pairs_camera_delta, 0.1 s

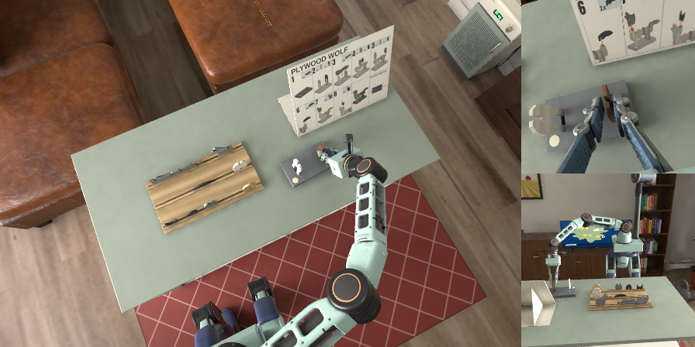R 237 -77 1112, -27 -26 93, 88 -46 12, 17. Base. Camera 1153, 0 -26 -96

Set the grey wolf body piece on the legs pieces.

position x=+1 y=+0 z=-3 rotation rx=-0.1 ry=+0.0 rz=+0.0 | base forward=+0 left=+0 turn_left=+0.0
